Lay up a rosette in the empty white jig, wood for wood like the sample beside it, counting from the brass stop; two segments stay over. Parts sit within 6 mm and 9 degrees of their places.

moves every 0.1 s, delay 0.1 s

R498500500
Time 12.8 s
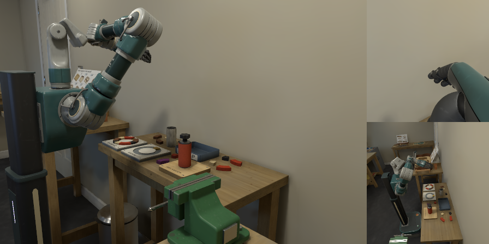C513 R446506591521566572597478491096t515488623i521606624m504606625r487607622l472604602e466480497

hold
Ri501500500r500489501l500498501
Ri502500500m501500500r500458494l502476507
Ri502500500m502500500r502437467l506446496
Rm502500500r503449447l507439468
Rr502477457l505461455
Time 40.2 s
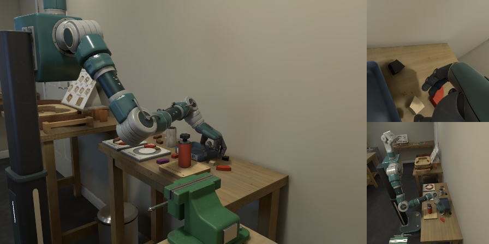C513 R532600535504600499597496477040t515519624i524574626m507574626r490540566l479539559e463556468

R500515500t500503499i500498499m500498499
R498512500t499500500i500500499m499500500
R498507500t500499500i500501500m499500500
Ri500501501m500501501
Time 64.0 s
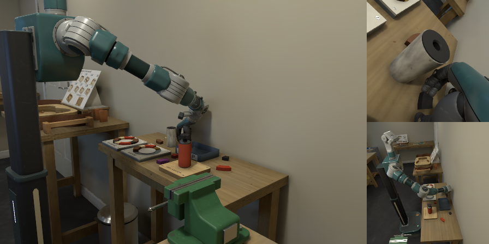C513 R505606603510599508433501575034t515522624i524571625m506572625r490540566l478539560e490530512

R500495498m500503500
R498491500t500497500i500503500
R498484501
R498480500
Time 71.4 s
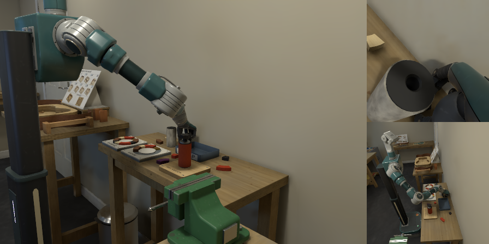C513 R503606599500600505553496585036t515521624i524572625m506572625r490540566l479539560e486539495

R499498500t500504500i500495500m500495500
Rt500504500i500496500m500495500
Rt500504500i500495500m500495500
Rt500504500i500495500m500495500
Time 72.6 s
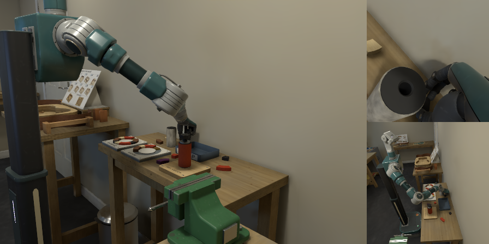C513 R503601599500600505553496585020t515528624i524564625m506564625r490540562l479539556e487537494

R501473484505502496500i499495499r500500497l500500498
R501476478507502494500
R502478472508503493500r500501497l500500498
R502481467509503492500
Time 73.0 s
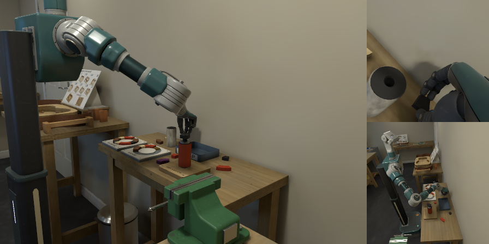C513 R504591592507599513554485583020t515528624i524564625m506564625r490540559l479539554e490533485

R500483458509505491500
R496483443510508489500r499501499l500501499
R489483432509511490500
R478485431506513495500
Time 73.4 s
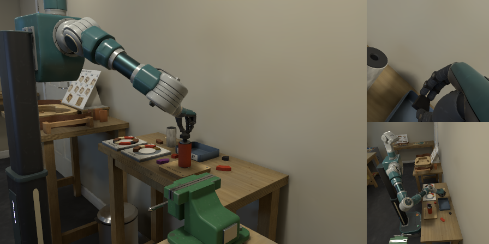C513 R504582569524594525559465573020t515528624i524564625m506564625r490541557l479541552e484527457

R464490440503515500500t501511497r500501499l500501499e489474460
R447497458502516504500e489494479
R434503478502515507500
R428509498501514511500
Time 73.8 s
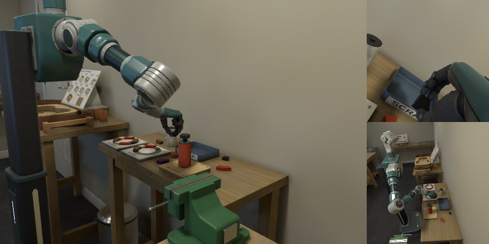C513 R488580551526593525572464559020t515528624i524564625m506564625r490542556l478541551e481522447

R429514513497512513500
R434519525492510515500e468569547
R443522529489508514500e468561555
R455525527488505511500e471546551
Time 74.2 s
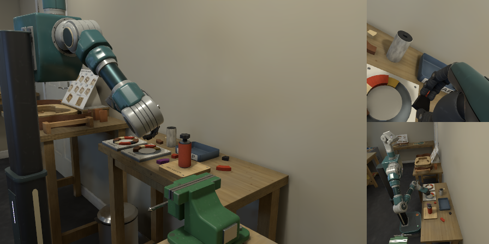C513 R458587558509598515587485546020t515529624i524564625m506564625r490542556l478542551e466552464

R467527520490503507500e476530538
R481524512494502503500e485516522
R490519506497501501500e492507509
R496511502
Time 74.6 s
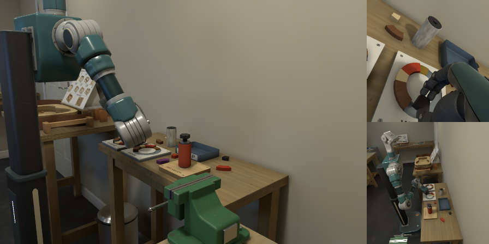C513 R449596564503600505590495544020t515529624i524564625m506564625r490542556l478542551e460560474

hold
R498501500
hold
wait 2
R499502499500499501500
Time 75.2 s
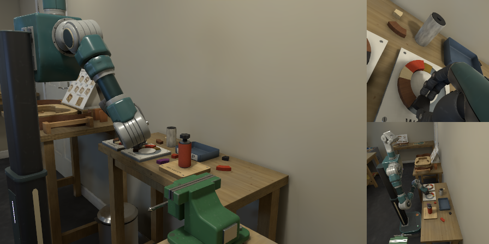C513 R449598564503600505590495544020t515529624i524564625m506564625r490542556l478542551e458561475

R499504498501498502500
R500508498
R499509499
R499509500
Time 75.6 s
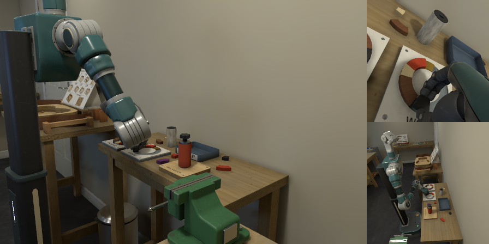C513 R449601564501600505589497546020t515529624i524564625m506564625r490542556l478542551e459560473

R499507501500501500500
R498505501500503500500
R497502502500505500500
R497500501
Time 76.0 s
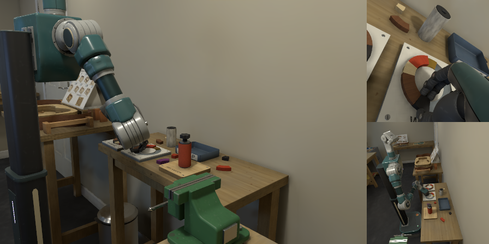C513 R449603564501600505590497543020t515529624i524564625m506564625r490542556l478542551e458560473

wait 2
Rt501505499i500497499m500497499
Rt500501500i500499500m500499500
Rt500499500i500501500m500501500
Rt500498500i500502500m500502500
Rt500498500i500502500m500502500
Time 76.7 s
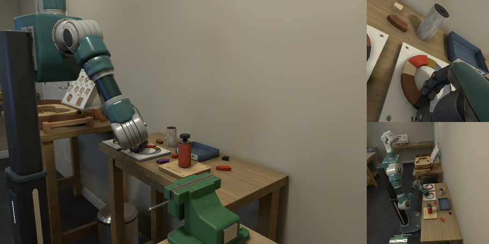C513 R449603564501600505591497541022t515528624i524565625m506565626r490542556l478542551e457561474

Rt500497500i500503500m500503500
hold
Rt500497500
hold
Rt500498500
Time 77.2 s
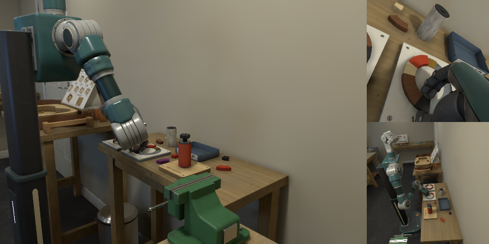C513 R448603564501600505591497541029t514524624i524569625m507569626r490542556l478542551e457561474

R499496500t501493500i500505500m500505500r500499502l500499502
R499490500t501491500i500506500m500506500r500498506l500499503
R497481506501497499500t501495500r500499506l501497504
R492473517504491497500t500499500l501499505
R488473534506481495500t500502500r500500502e513497521
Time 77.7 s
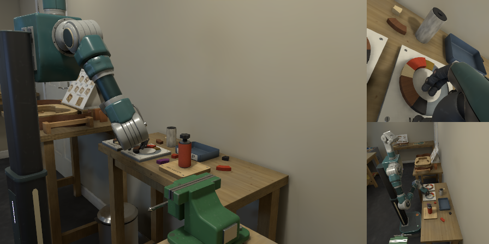C513 R448600565501600506590496543042t515517624i524574625m507574626r490540561l478540554e457561475

R488479550507471494500r500500502l500500503e521492527
R493486560505463493500r500500502e529486531
R500492564502458492500r500500502l500500502e535480534
R509496563500455491500r500500502e540471535
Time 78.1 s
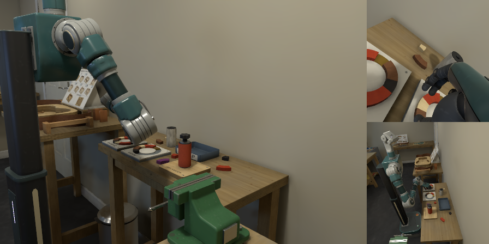C513 R445590583506599515568485572041t515519624i524575625m507575626r490540564l478539558e464559486

R518499560499454491500e543462534
R527500553499456492500e543455532
R533502546499458492500e540450532
R536502539499463493500e534446534
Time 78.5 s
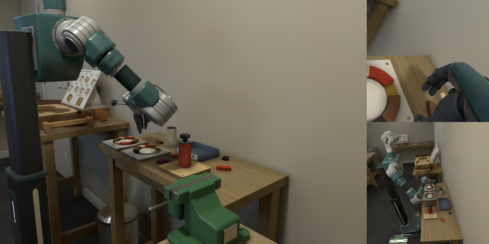C513 R451590608510598518510481598041t515519624i524575625m507575626r490540566l478539560e481545501

R534502529498471496500e526449533
R529502520496478498500
R526503515495481499500e509466528
R527503515495483499500e501479526
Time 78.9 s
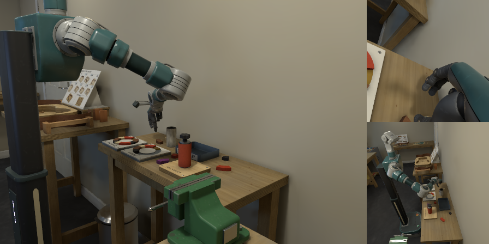C513 R465591621509598518466486593041t515519624i524575625m507575626r490540566l478539560e492525514

R526506514495483500500e492498524
R524509512494484501500
R518512508495487502500
R513512505496491502500
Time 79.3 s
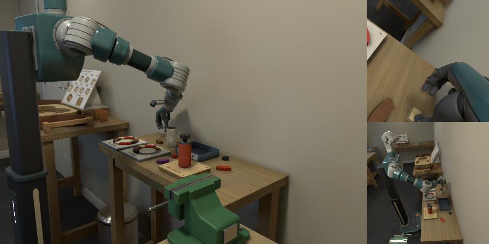C513 R476594626507599512445494584041t515519624i524575625m507575626r490540566l478539560e490521524

R506510502498495501500
R502507500
R499504499
hold
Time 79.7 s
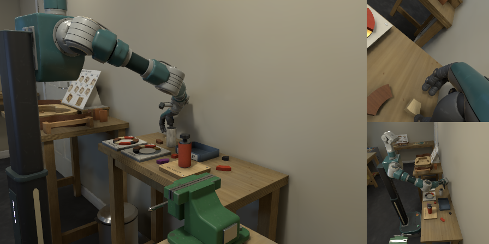C513 R480599628504600509439495579041t515519624i524575625m507575626r490540566l478539560e486525529

hold
R499503500t500503500i500496500m500496499
R499508500t500504500i500495500m500495499
R498513500t500504500m500496500
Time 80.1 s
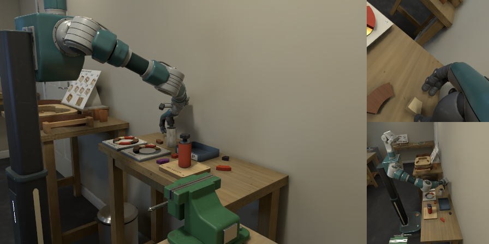C513 R480600628504600509439496579037t515520624i524573625m507573625r490540566l478539560e485526529

R497514500i500499500m500499500
R498511499t500507499i500497499m500497499r500500498l501500498
R499506499t500499500i500499500m500499500r500499500l501500500
Rt500503500i500497500m500498500r500500499l500500499
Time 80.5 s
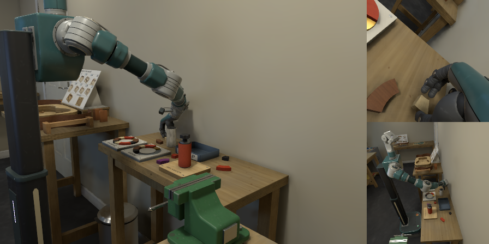C513 R480605628504600509439496579028t516526624i524569625m506569625r490540565l479539559e483529531

R498500500t499498501i500501501m500501501r500500501l500500501
Ri500501500
Rt500503500i500495500m500495500
Rt500506500m500495500
Rm500495500
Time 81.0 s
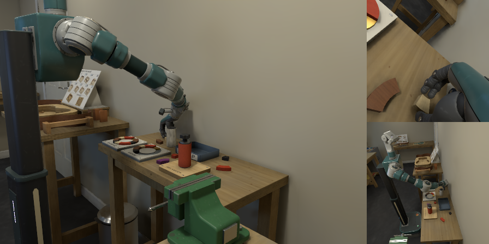C513 R480606628504600509439496579028t515525625i524568625m506568625r490540566l479539560e483529531

Rt499500500i500499500
Rt500504499i499497499m500498499
Rt501509497i499495498m500496498r500500498l500500498
Rt502513496i499494498m499495497r500500497
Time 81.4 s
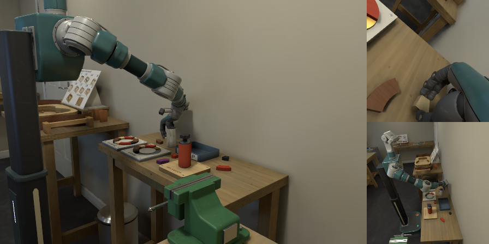C513 R480606628504600509439496579023t515527625i524564626m507565626r490540566l479539560e483529531

Rm499495498l501500497
Rr500500497
Rr500500497l501501498
Rt501511498l500500498
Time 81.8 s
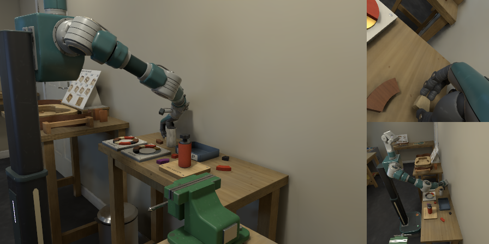C513 R480606628504600509439496579020t515529624i523564625m506564625r490540563l479539557e483529531

Rr500500497l500500498
hold
R498498500r500501497l500501498
R498495500
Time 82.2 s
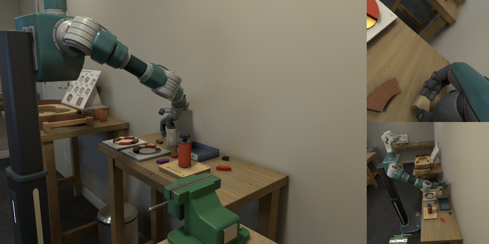C513 R480606628504600509439496579020t515528624i523564625m506564625r490540559l479540554e483529531

R498490500
R498484499r500501498l500501498
R495480497503501498500e513489489
R488478494508501496500e518488479
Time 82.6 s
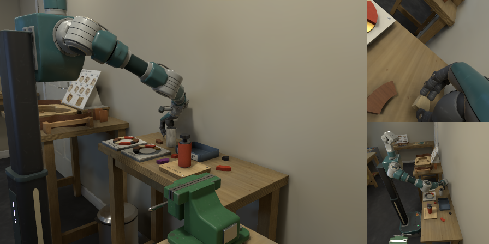C513 R480602628504600509439496579020t515528624i523564625m506564625r490541557l478541552e484527530

R480481489512501495500t500511497r499502499
R475484486514502495500
R472489482514504495500
R471492480512505497500
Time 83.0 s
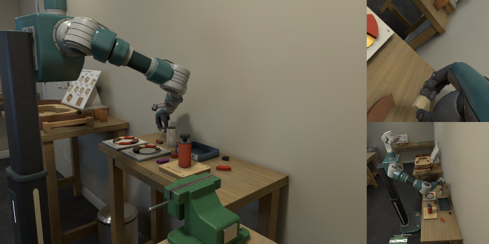C513 R474594624511597523440488579020t515529624i523564625m506564625r490543556l478542551e492523519

R469494479511505500500e498522464
R469495478510506500500e486541457
R468496472508510501500e476550451
R466495462505516505500
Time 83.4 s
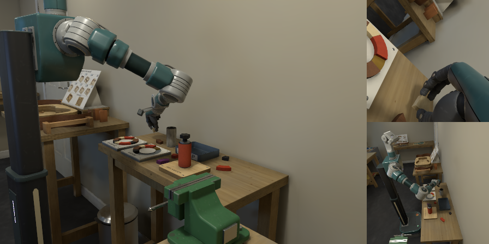C513 R462591617515591538445476580020t514529624i523564625m506564625r490543556l478542551e491530504

R467496453503521508500
R473497448501525509500
R479500445500529509500
R487502443499534510500
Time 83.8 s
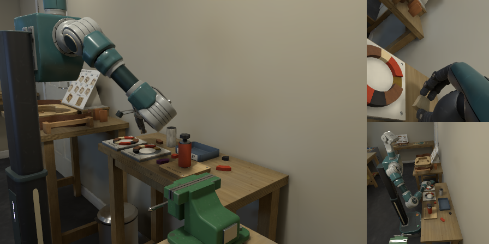C513 R449589596516591537477467591020t514529624i523564625m506564625r490543556l478542551e470553474

R495504442496537510500
R503506446491537510500
R508509453486535510500
R510512462484530509500
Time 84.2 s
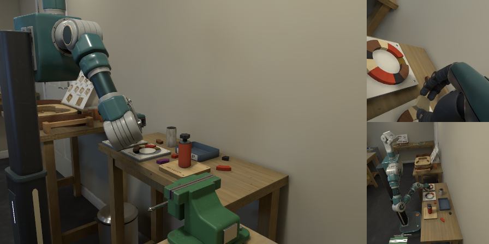C513 R448590572517596522529474592020t514529624i523564625m506564625r490543556l478542551e449559458

R510514471485524507500
R507515481488517505500
R504514489492511503500
R501511495
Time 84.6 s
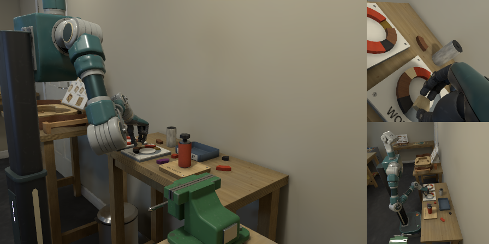C513 R452596560510599501558493581020t514529624i523564625m506564625r490543556l478542551e442561458

R500506498
R499503500499500500500
hold
hold
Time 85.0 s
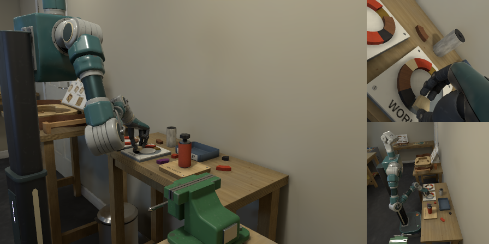C513 R453598559509600498560496580020t514529624i523564625m506564625r490543556l478542551e441562458

hold
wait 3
R500500501
hold
hold
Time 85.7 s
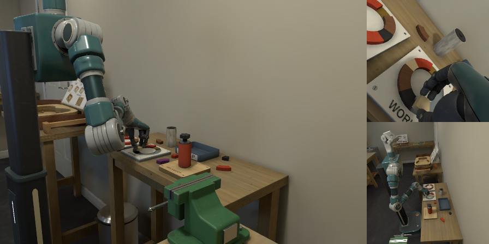C513 R453598560509600498560496580020t514529624i523564625m506564625r490543556l478542551e442562458

hold
R499501500501502500500
R499503499501503500500
R499507499
R499509500500501500500t502511497
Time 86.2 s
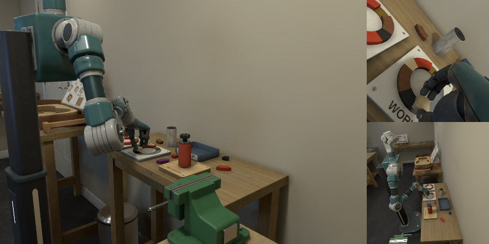C513 R453599559509600499562495578020t514529624i523564625m506564625r490543556l478542551e440562458

R499510501
R499508501
R498505501500502500500
R498502501500503500500
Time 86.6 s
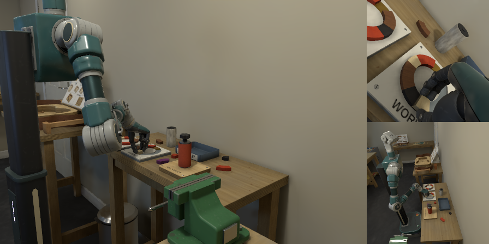C513 R453603559509600499563496578020t515528624i523564625m506564625r490543556l478542551e439562458

hold
R499500500500501500500
hold
hold
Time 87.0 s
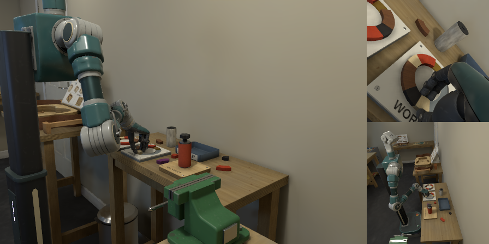C513 R453603560508600498565496576020t515529624i523564625m506564625r490543556l478542551e438563458

Rt501509498i500496499m500496499
Rt500503500i500499500m500499500
Rt500499500i500501500m500501500
Rt500499500i500501500
Rt500498500i500502500m500502500
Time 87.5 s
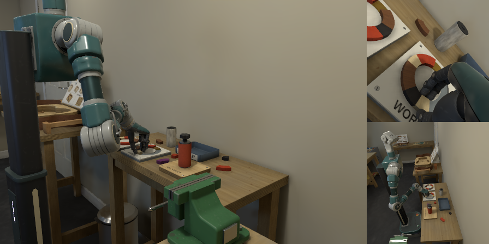C513 R453603560508600498565496576023t515527625i524565625m506566625r490543556l478542551e438563458

Rt500497500i500502500m500502500
Ri500502500m500502500
Rt500497500
hold
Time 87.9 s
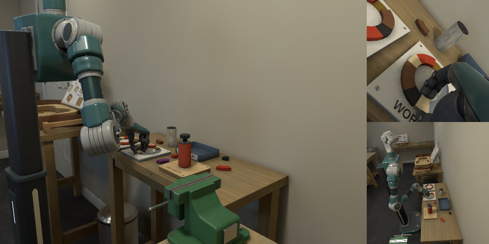C513 R453603560508600498565496576027t515526624i524567625m506567625r490543556l478542551e438563458

hold
R498499501t501497500i500502500m500502500
R498494501t501492500i500507500m500506500r500498504l500500503
R500486501m500506500r500499504l500499503
R505473502503499498500t500497500r500498507l501498506
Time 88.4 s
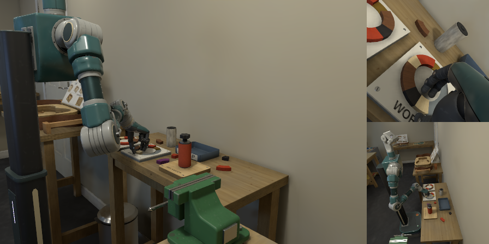C513 R452602560508600498565496576037t515520624i524572625m506572625r490542558l478541553e438563459

R513464504506498496500r500500504
R530462505511496493500r500500504l500500503
R547466506514494489500r500500502l500500502e534476479
R559475503513493487500r500500502e540467475
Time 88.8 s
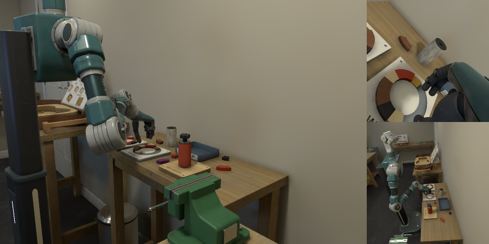C513 R462588562516598510561483577041t515518624i524574625m506574625r490541563l478540558e443560457

R564483500510491487500
R566489495504491489500r500499501l501500501
R566492490499491492500r500499501
R566495483496491494500
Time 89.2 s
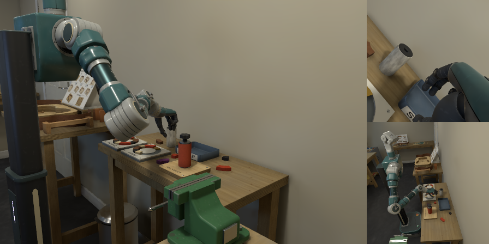C513 R489581561530593522546466582041t515518624i524575625m506574625r490541565l479539559e460546448

R565498476495490494500r500500501
R562500470494490495500e533437485
R556502466494491496500e528439491
R544503468494493499500
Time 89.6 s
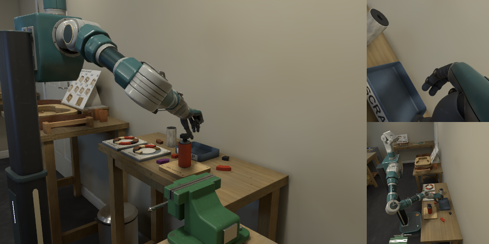C513 R515580550533592519532470590041t515518624i524574625m506574625r490540566l479540559e475523442

R531505473495494502500
R524505477495495503500
R522505477495496504500
R517505480495497505500
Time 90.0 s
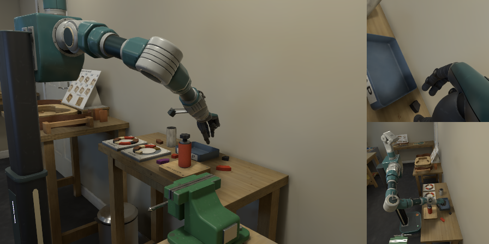C513 R528583540530594515524477594041t515518624i524575625m506574625r490540566l479540559e482506441

R512505484496498505500
R507506488497498506500
R506506488497498506500
R506505489497497506500
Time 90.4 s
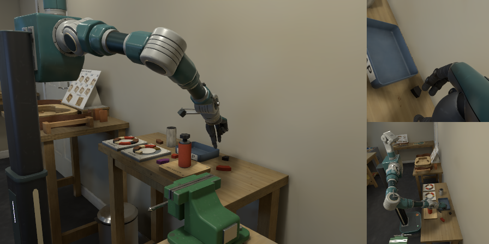C513 R535585533522597511523484596041t515518624i524574625m506574625r490540566l479540559e485500442

R506505490498497506500
R506505491498497506500
R507507490497498506500
R510516485497498509500
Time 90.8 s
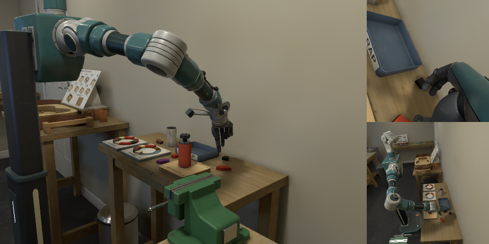C513 R538588528514599508521489597041t515518624i524574625m506574625r490540566l479540559e485501443

R511525482497497511500
R507525487498497509500
R501518494
R498508498499500501500
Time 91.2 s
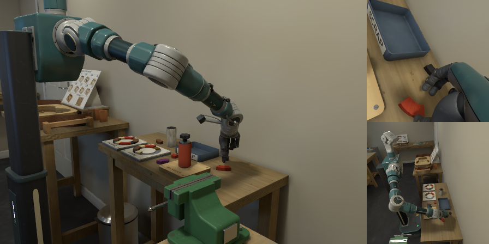C513 R542598522501600505518495598041t515518624i524574625m506574625r490540566l479540559e486510447

hold
R499499500
hold
R499500501t500503500i500497500m500497500
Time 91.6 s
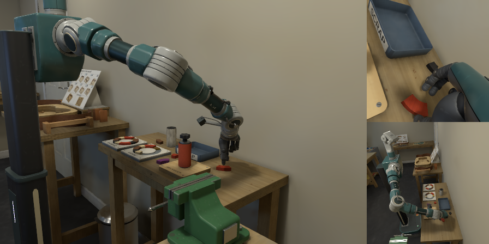C513 R541599521500600504519496598041t515518624i524574625m506574625r490540566l479540559e486511448

R499503501t500505500i500495500m500495500
R498508501
R498512501t500504499m500498499r500500499
R498514500t499501500m500499500r500499500
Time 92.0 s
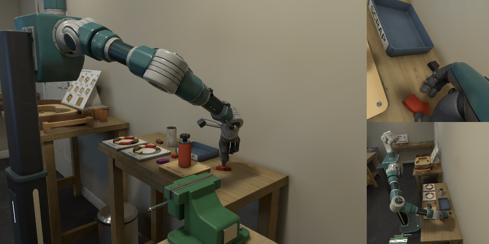C513 R542602522500600504519496598032t516523624i524570625m506570625r490540566l479540559e486513449

R499511500t500502500i500498500m500498500r500500499
R498506500t500506499i499496499m500496499r500500498l500500498
R498502500t500500501i500501500m500501500r500500501l500499500
Rt500498500i500502500r500500501
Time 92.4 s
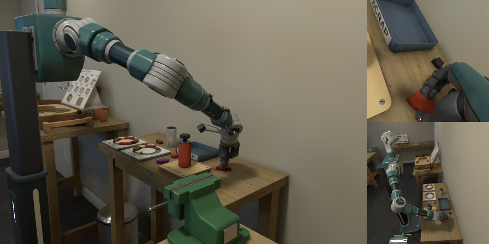C513 R542606522500600504519496598025t515527624i523567625m506567625r490540565l479540558e486516450

Rl500500501
Rt500503500i500498500m500498500
Rt500505500i500496500m500495500
Ri500496500
